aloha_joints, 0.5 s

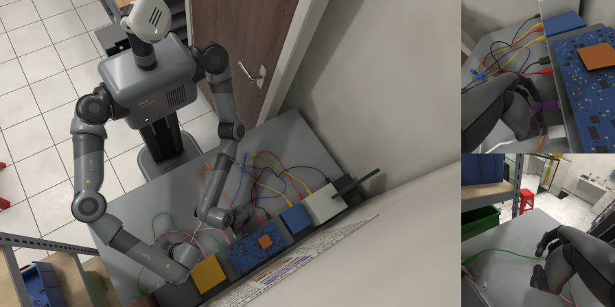R joints 68 46 -80 60 -100 107 17, 545 -278 110, 16 -27 -95, -95 -29 -8, 6, tips 17 30 108, 25 62 109, 6 44 75, -13 40 67. L joints 42 4 -50 63 12 -105 162, 604 59 33, 33 -11 -94, 27 -94 20, 9, tips 18 -28 108, 25 -63 109, 6 -44 75, -13 -40 67. Torso joints 766. Base. Camera 674 -149 1342, -26 25 -93, 53 84 7
[0.732, 0.076, -0.869, 1.100, 0.205, -1.829, 2.828, 0.09, 0.018, -0.028, 0.108, 0.025, -0.063, 0.109, 0.006, -0.044, 0.075, -0.013, -0.040, 0.067, 1.186, 0.801, -1.390, 1.052, -1.738, 1.869, 0.296, 0.06, 0.017, 0.030, 0.108, 0.025, 0.062, 0.109, 0.006, 0.044, 0.075, -0.013, 0.040, 0.067, 0.766, 0.000, 0.000, 0.000]

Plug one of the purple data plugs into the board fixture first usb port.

[0.727, 0.076, -0.869, 1.108, 0.203, -1.834, 2.830, 0.00, 0.018, -0.034, 0.108, 0.025, -0.054, 0.109, 0.006, -0.044, 0.075, -0.013, -0.040, 0.067, 1.186, 0.800, -1.390, 1.052, -1.738, 1.869, 0.296, 0.06, 0.016, 0.030, 0.108, 0.025, 0.061, 0.109, 0.006, 0.044, 0.075, -0.013, 0.040, 0.067, 0.766, 0.000, 0.000, 0.000]
